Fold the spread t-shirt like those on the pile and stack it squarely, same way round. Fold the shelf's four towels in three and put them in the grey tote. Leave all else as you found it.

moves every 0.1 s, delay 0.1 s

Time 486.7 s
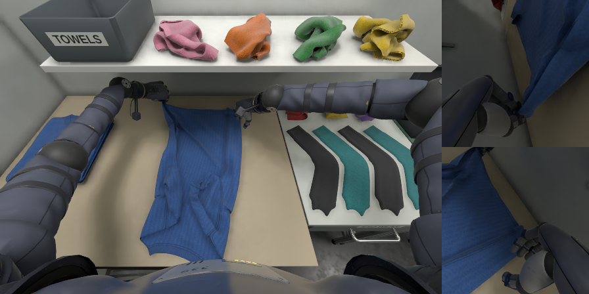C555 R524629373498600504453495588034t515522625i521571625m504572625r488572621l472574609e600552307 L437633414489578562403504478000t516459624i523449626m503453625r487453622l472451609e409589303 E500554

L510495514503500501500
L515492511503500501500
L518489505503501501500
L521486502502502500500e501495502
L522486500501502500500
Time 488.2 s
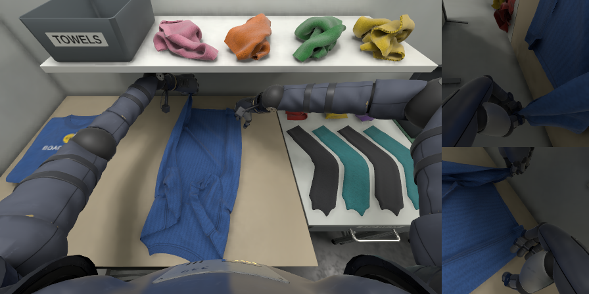C555 R524629372498600504453495588034t515522625i521571625m504572625r488572621l472574609e600552307 L471627418498573568400504492000t516459624i523449626m503453625r487453622l472451609e425586310 E500554

L521516498
L519518499
L517520499
L515520499
L511520498
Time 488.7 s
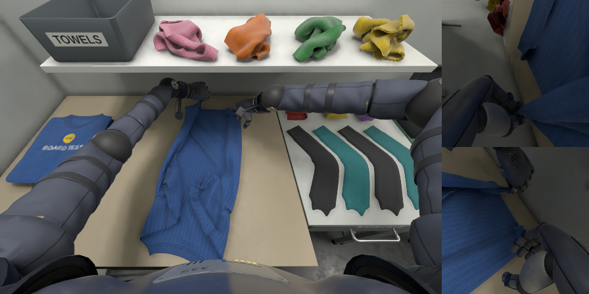C555 R524629373498600504453495588034t515522625i521571625m504572625r488572621l472574609e600552307 L481636417498573568400504492000t516459624i523449626m503453625r487453622l472451609e434589311 E500554

L508518498
L505514499
L503509500
L501505500
hold
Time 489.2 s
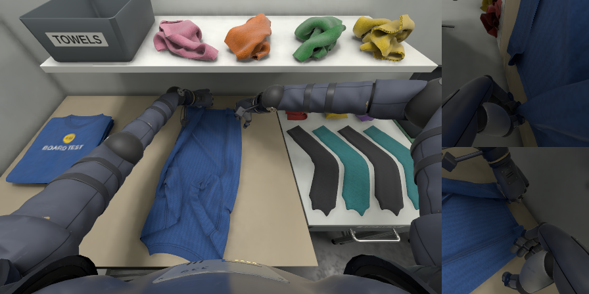C555 R524629373498600504453495588034t515522625i521571625m504572625r488572621l472574609e600552307 L485644417498573568400504492000t516459624i523449626m503453625r487453622l472451609e441591311 E500554

hold
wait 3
L500501499t503468483i496521490m501508495r500499500l500499500
L501502499t501484492i498508496m501497498r500492501l497492501
L501503499t499507499i499488501m501484500r499485501l498484501
L503502500t499519500i499481499m501477501r499480501l500478500
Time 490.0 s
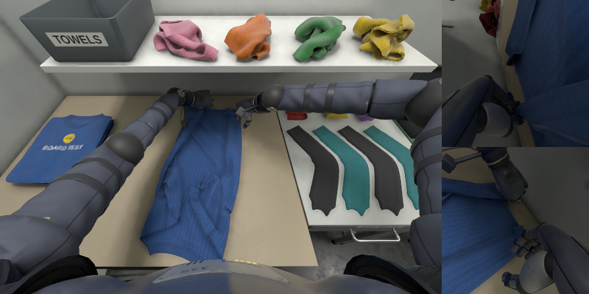C555 R524629373498600504453495588034t515522625i521571625m504572625r488572621l472574609e600552307 L485645417498573568400504492000t516458624i522447626m503451624r487449622l471447610e441591311 E500554

L504500500t499522501i499481498m501482500r500482500
L505497500t500516501i499487499m501487500r501490499
L504496499t500505500i500495500m501495500r501495499l501496499
L502495499i500500501l501498500
L500495499
